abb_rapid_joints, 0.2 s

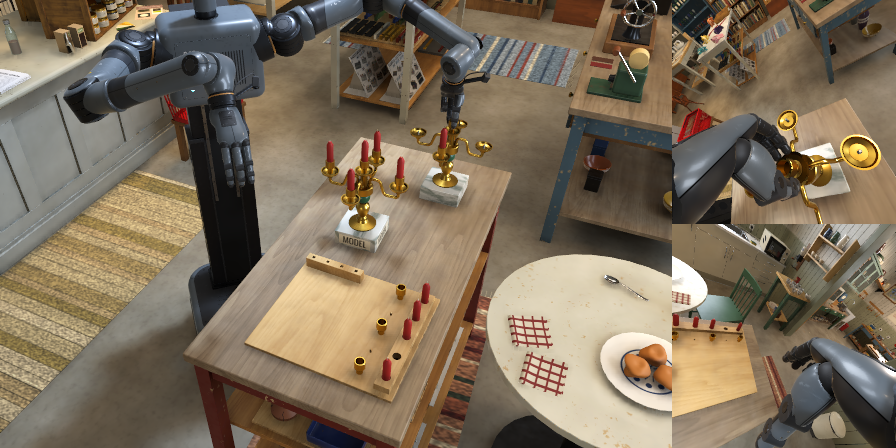R joints 79 45 -47 90 -123 91 -127, 607 -25 424, 0 0 -100, 100 0 0, 96, tips 17 -13 122, 29 106 123, 6 107 125, -18 107 121. L joints 59 115 -89 74 -79 83 -54, 338 678 271, 26 -11 -96, 87 -41 29, 35, tips 17 -21 123, 26 -72 124, 6 -73 124, -13 -41 64. Torso joints 796. Base. Camera 1791 -180 1205, -74 24 -63, 31 95 0
T_ROB_R: MoveAbsJ [78.8,44.6,-47.1,89.7,-123.2,91.4,-127.1], vmax, fine, tool0;
T_ROB_R: g_MoveTo 96.0;
T_ROB_R: Set_thumb [16.9,-12.7,121.9];
T_ROB_R: Set_index [29.1,106.0,123.5];
T_ROB_R: Set_middle [5.6,107.0,124.6];
T_ROB_R: Set_ring [-18.0,106.8,121.1];
T_ROB_L: MoveAbsJ [59.3,114.6,-88.9,74.3,-78.7,82.7,-53.5], vmax, fine, tool0;
T_ROB_L: g_MoveTo 35.0;
T_ROB_L: Set_thumb [17.2,-20.8,123.5];
T_ROB_L: Set_index [25.8,-72.1,124.3];
T_ROB_L: Set_middle [5.6,-72.5,124.4];
T_ROB_L: Set_ring [-13.3,-41.2,63.6];
Set_torso [796.3];
Set_base [0.0,0.0,0.0];

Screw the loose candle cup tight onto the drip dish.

T_ROB_R: MoveAbsJ [78.8,44.5,-47.2,89.6,-123.2,91.4,-127.2], vmax, fine, tool0;
T_ROB_R: Set_thumb [16.8,-12.7,121.9];
T_ROB_L: MoveAbsJ [57.9,110.5,-88.5,67.2,-71.3,89.2,-32.9], vmax, fine, tool0;
T_ROB_L: Set_thumb [17.2,-20.3,122.8];
T_ROB_L: Set_index [25.7,-72.6,124.3];
T_ROB_L: Set_middle [5.6,-72.7,124.4];
T_ROB_L: Set_ring [-13.3,-40.6,66.6];
Set_base [-0.1,0.0,0.0];
